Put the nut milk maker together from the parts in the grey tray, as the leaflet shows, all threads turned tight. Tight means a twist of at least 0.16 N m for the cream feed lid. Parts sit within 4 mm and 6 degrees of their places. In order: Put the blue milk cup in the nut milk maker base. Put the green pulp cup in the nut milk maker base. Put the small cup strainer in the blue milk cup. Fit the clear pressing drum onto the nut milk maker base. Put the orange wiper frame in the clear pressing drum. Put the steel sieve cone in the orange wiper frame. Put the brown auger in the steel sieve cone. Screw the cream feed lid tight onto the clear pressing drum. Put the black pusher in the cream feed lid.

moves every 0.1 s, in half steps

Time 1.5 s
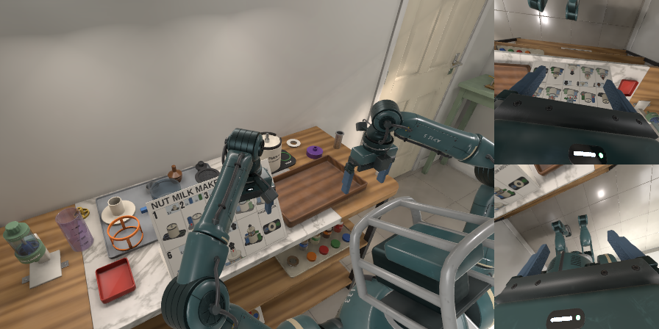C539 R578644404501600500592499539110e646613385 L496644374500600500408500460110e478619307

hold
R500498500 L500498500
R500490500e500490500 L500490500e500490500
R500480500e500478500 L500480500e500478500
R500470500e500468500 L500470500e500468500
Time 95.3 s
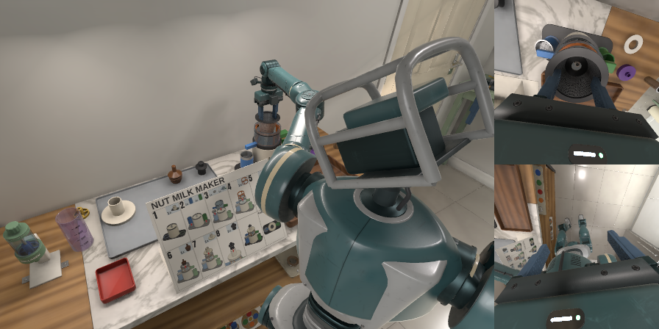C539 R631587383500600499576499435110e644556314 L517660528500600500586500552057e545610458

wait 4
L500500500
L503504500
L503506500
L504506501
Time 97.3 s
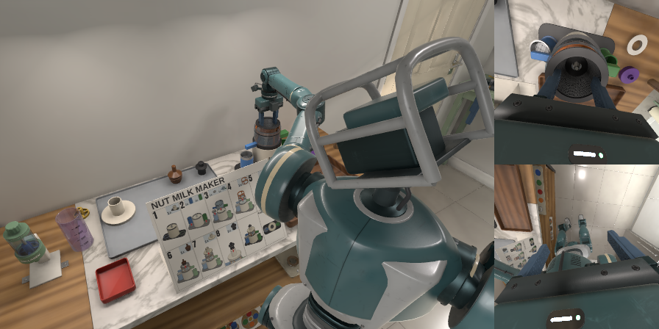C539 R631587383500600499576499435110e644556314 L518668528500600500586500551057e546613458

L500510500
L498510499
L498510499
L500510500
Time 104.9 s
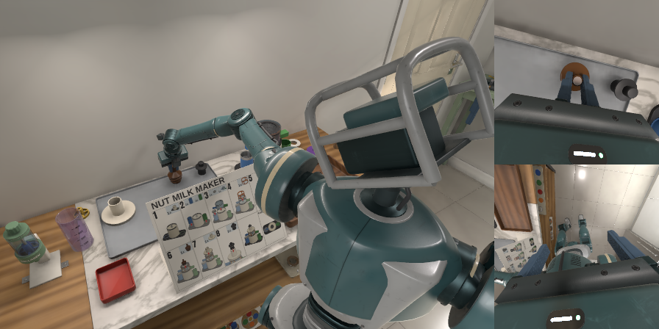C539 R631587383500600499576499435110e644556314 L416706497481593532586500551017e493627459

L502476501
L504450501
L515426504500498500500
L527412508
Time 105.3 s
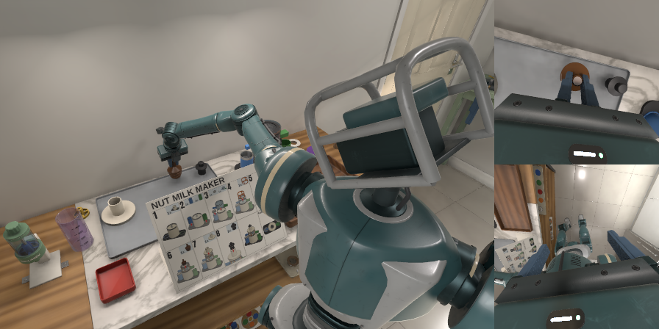C539 R630587383500600499576499435110e644556314 L417696498481593532585500552017e497622461

L545412514500496500500
L559420518500494500500
L574432522500494500500
L583442524500494500500
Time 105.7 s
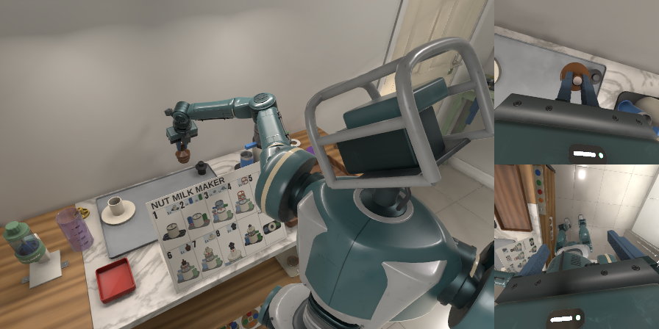C539 R631587383500600499576499435110e644556314 L430678501480593531583500555017e512614463

L586448526500494500500
L587452528500494500500
L589454526498494499500
L589454526500492500500
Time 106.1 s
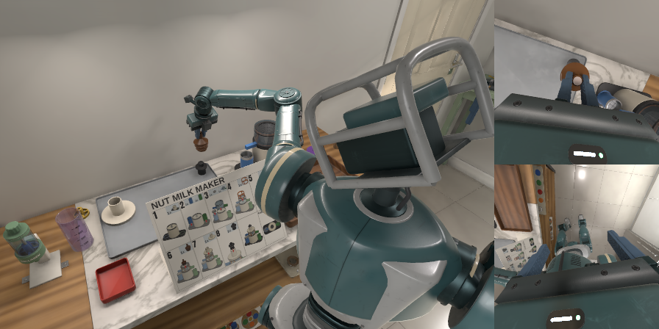C539 R631587383500600499576499435110e644556314 L449667507478593530581500559017e531609462

L587454528500492500500
L587456528500494500500
L587454528500494500500
L589454526498494499500
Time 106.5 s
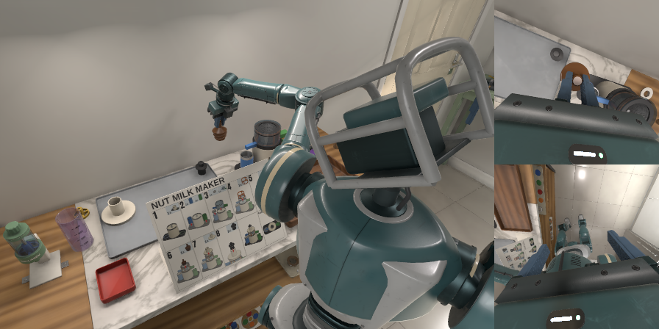C539 R631587383500600499576499435110e644556314 L469657513476593529577500564017e546607457

L590454527500494500500
L590454527500492500500
L587454528500492500500
L587454528500494500500
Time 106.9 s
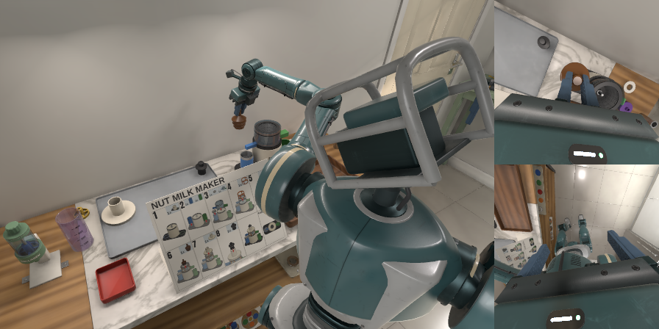C539 R631587383500600499576499435110e644556314 L489647519474593528573500568017e556606452

L590458527500494500500
L590466527500492500500
L586486526500492500500
L576510523500494500500
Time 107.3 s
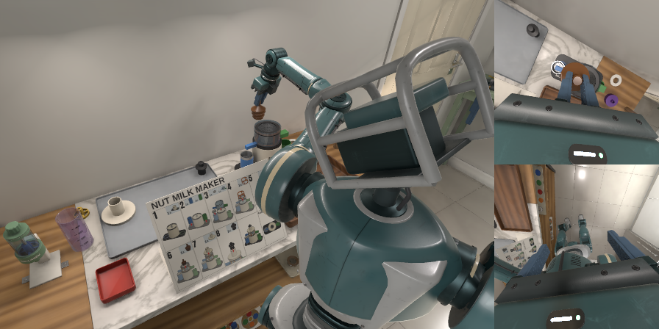C539 R631587383500600499576499435110e644556314 L509640525473593526569500572017e562606449

L552542515
L529566508500498497500
L512568504
L503558502500500500500
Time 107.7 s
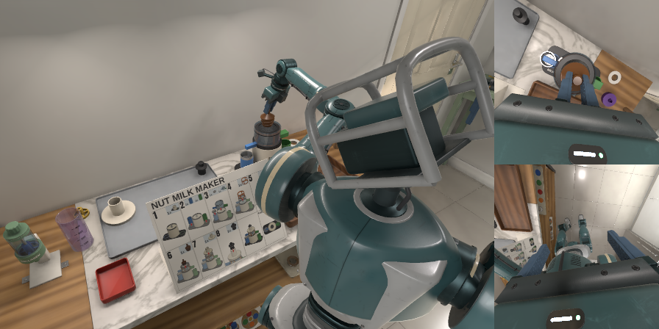C539 R631587383500600499576499435110e644556314 L516652528473593525568500573017e565613448

L500542500
L500526497
L500512497
hold
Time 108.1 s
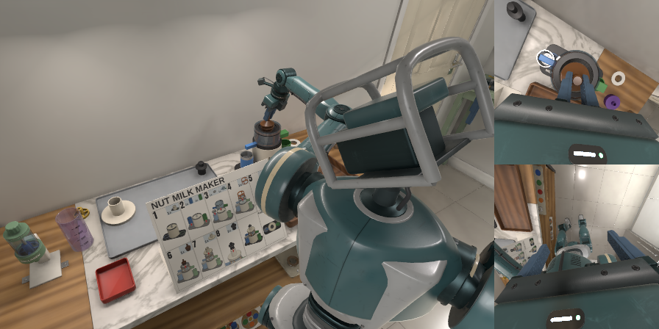C539 R631587383500600499576499435110e644556314 L517659528473593525568500573017e566617447

hold
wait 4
L502500501
L500504503
L502506504
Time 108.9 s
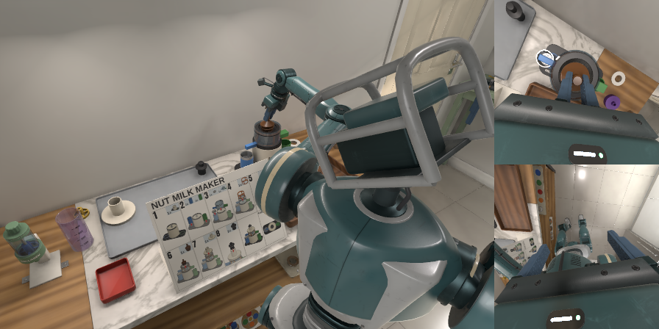C539 R631587383500600499576499435110e644556314 L517660528473593525568500573017e566617448

L503506502
L502506501
L501508498
L500510500
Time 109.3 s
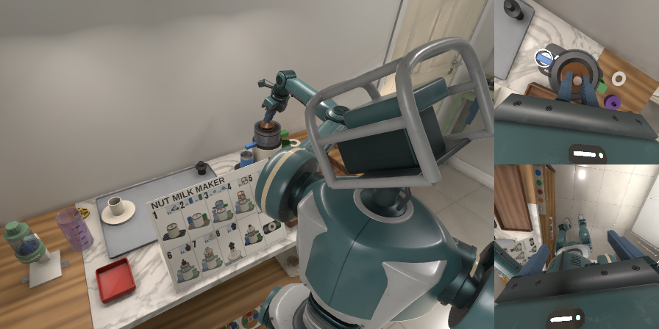C539 R631587383500600499576499435110e644556314 L517661528473593525568500573017e566618448

L500510500
L500510500
L500508500
L500508500
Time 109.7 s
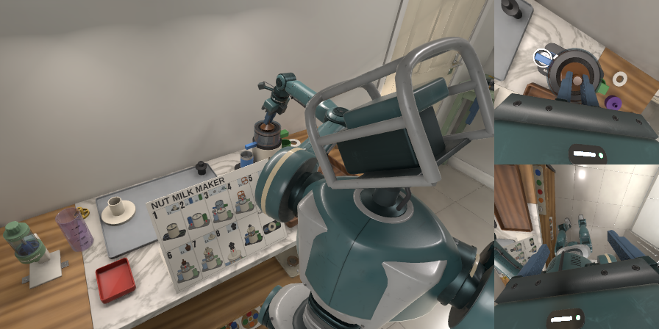C539 R631587383500600499576499435110e644556314 L517664529473593525568500573017e566619448

L500510500
L500510500
L500510500
L500510500
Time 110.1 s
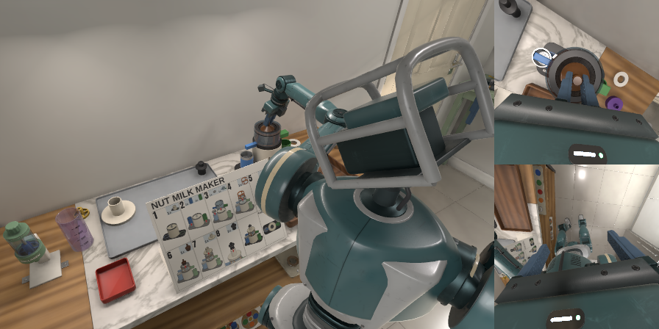C539 R631587383500600499576499435110e644556314 L517666529473593525568500573017e566620448

L500510500
L500510500
L500510500
L500510500
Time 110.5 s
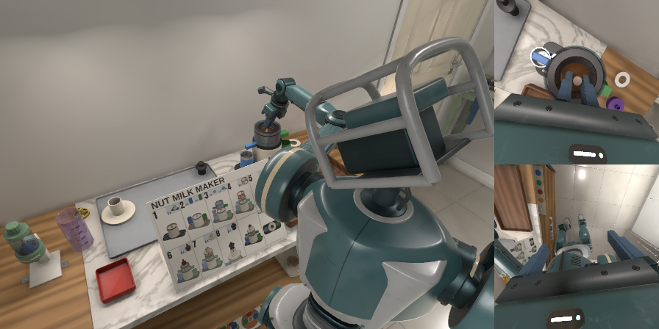C539 R631587383500600499576499435110e644556314 L517668529473593525568500573017e566621448

L500508500
L500510500
L500514500
L499500502500500500500
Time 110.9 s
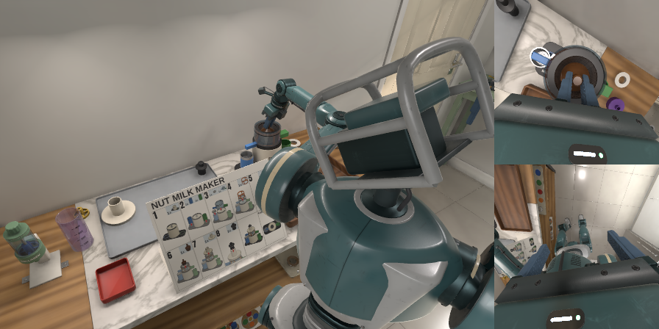C539 R631587383500600499576499435110e644556314 L517669529472592526568500573017e566622448

hold
hold
L500500500
hold
hold
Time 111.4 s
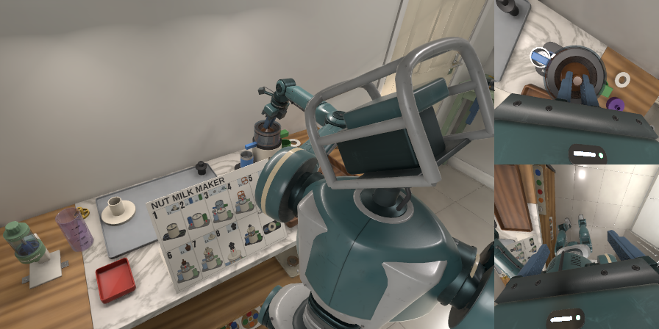C539 R631587383500600499576499435110e644556314 L517669529472593526568500573017e566622448

L500502500500500500523
hold
hold
hold
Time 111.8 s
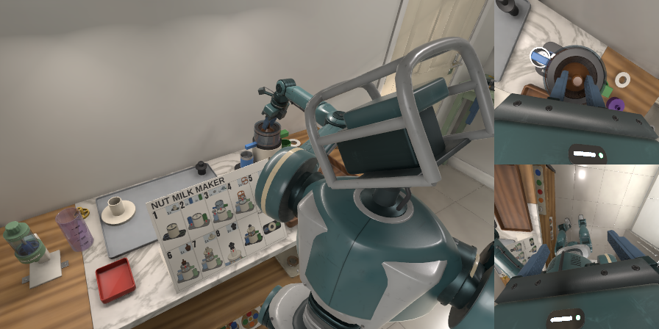C539 R631587383500600499576499435110e644556314 L517669529472593526568500573037e566622448

hold
hold
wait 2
L500480500
L500462500
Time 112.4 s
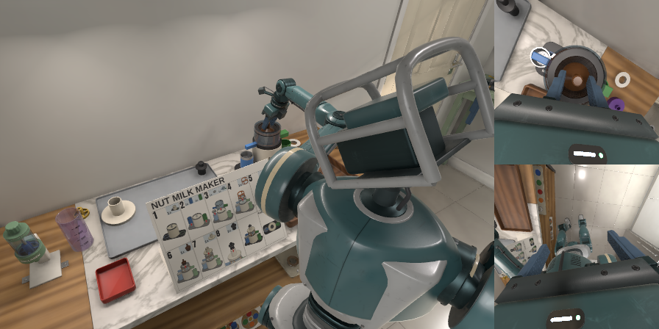C539 R631587383500600499576499435110e644556314 L517667529472593526568500573040e566621447

L500454500
L500456500
L500466500
L499478502
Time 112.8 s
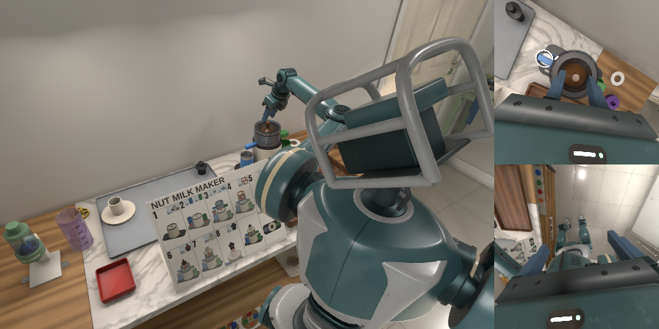C539 R631587383500600499576499435110e644556314 L517658528472593526568500573040e566617448

hold
L500496500
hold
hold
B499500500
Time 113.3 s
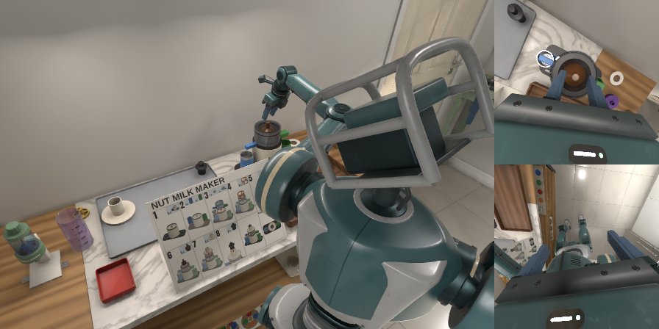C539 R631587383500600499576499435110e644556314 L517657529472593526568500573040e565616448

B492503500
B480507500
B465511500
B454515500
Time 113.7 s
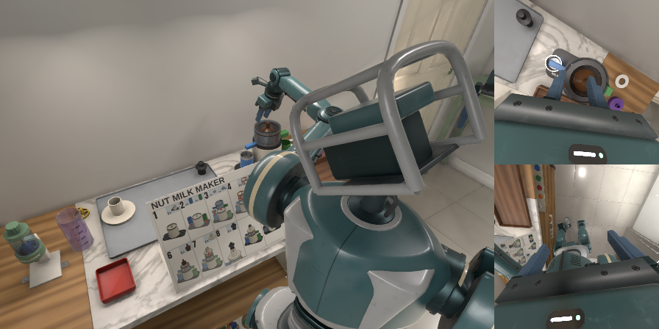C539 R621587378500600499576499435110e637556309 L508657523472593525568500573040e558616443

B448517500
B446518500
B449517500
B456515500
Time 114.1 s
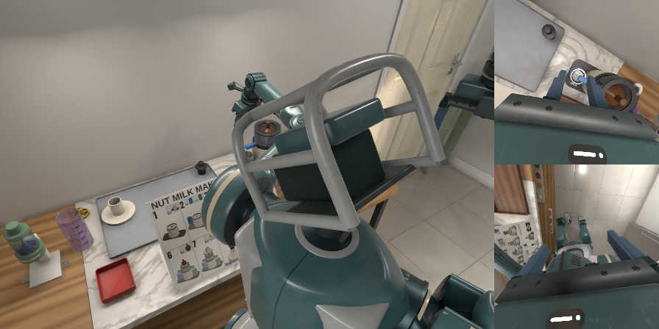C539 R600587365501600499576499435110e616556297 L486657510473593526568500573040e537616431

B467511500
B481506500
hold
hold
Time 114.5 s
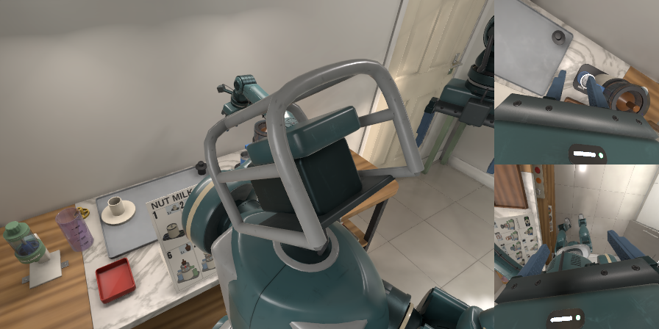C539 R593587361501600499576499435110e607556291 L480657506473593526568500573040e528616425

hold
hold
L497500498
hold
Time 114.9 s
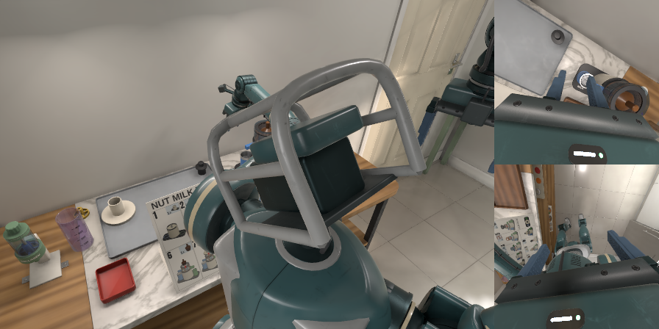C539 R594587361500600499576499435110e607556292 L480657506472593526568500573040e529616426

hold
hold
hold
L479508488498500499500
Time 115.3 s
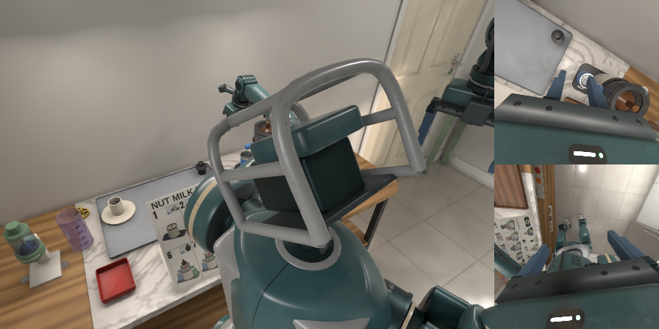C539 R594587361500600499576499435110e607556292 L480657506473593526568500573040e529616425

L456518476497500498500
L434526464497500495500
L422530457495500494528
L413532452495500494500
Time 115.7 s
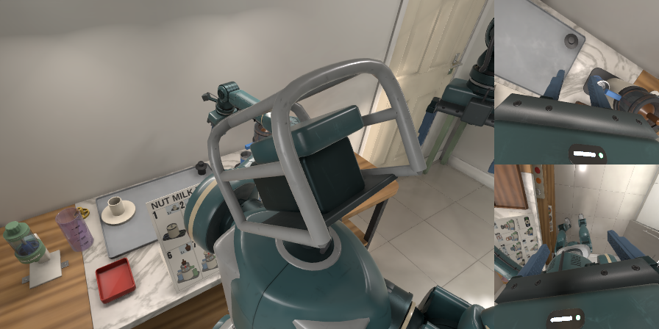C539 R594587361500600499576499435110e607556292 L465663498476594523568500573050e526616427

L411534451492500494500
L411536451492500494500
L411536451495500493500
L411534451495500494500
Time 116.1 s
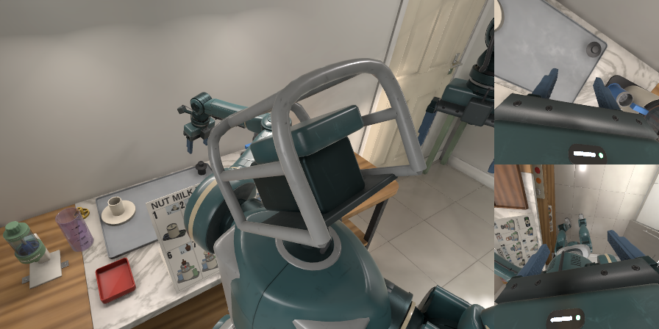C539 R594587361500600499576499435110e607556292 L445671487481597518568499573068e518616432

L411534451494500495500
L411534451494500495500
L413534452493502492500
L413532452493502492500
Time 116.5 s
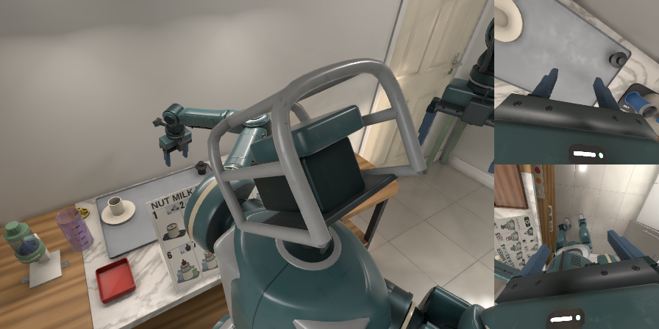C539 R594587361500600499576499435110e607556292 L425678476487598513569500572068e503617438

L411534451494500495500
L411534451494500495500
L412534454495500494500
L412534454495500494500
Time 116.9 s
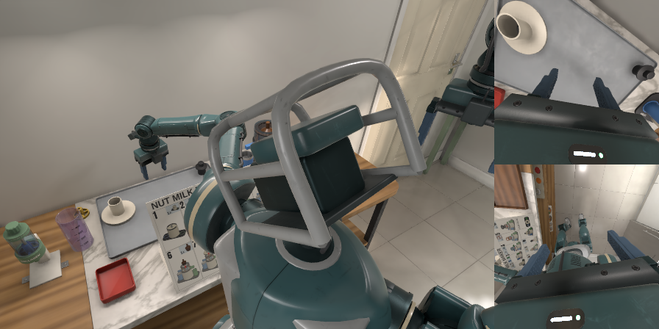C539 R594587361500600499576499435110e607556292 L405686465492599509569500572068e485619441

L411532451494500495500
L411534451494500495500
L413534452495500494500
L416532455495500494500
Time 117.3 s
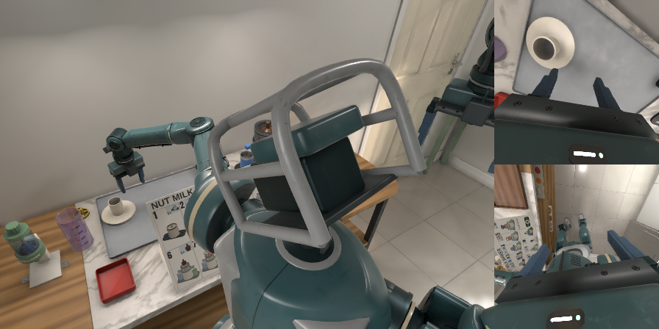C539 R594587361500600499576499435110e607556292 L386694454497600504569500572068e463623439

L424528458495500496500
L434524464497500498500
L448520472497500498500
L462514480497500498500
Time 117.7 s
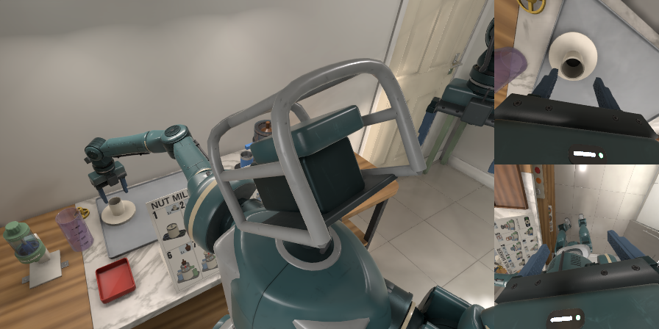C539 R594587361500600499576499435110e607556292 L373699447500600500569500572068e446627433

L476508489
L489504494
hold
hold
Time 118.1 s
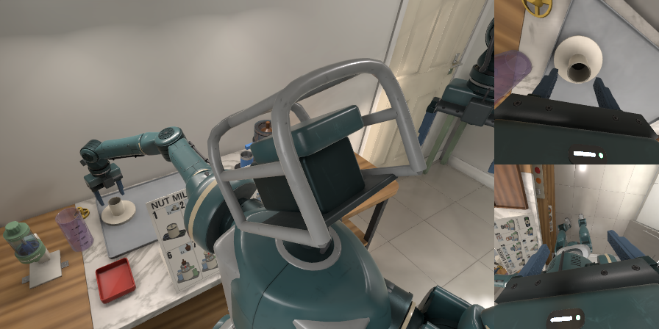C539 R594587361500600499576499435110e607556292 L370700446500600500569500572068e442627430

hold
hold
L500520503
L502540507
L501546506
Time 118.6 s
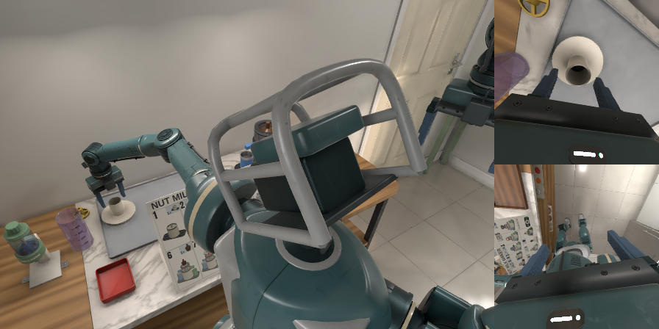C539 R594587361500600499576499435110e607556292 L371704446500600500569500572068e441628430

L500542503
L498532499
L500520500
L500510500
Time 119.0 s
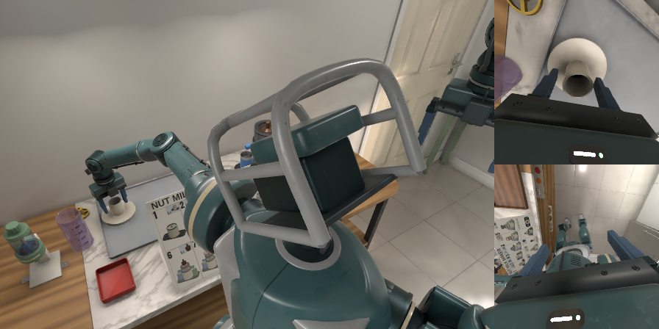C539 R594587361500600499576499435110e607556292 L370711447500600500569500572068e439630428

hold
hold
L500500500500500500475
hold
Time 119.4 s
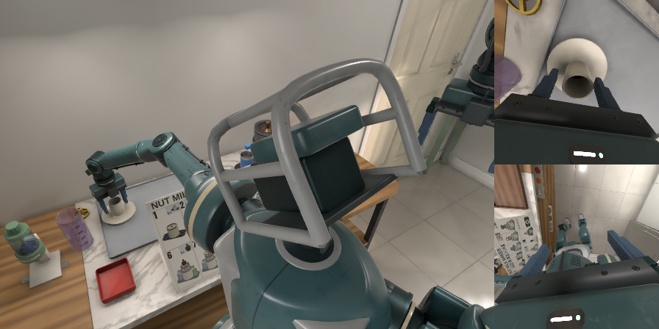C539 R594587361500600499576499435110e607556292 L370712447500600500569500572064e439631428

hold
hold
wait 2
L500498500500500500494
hold
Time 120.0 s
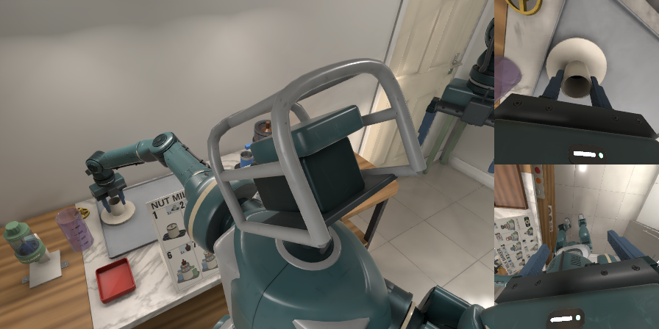C539 R594587361500600499576499435110e607556292 L370712447500600500569500572047e439631428

hold
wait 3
L501482498
L500462500
L500462500
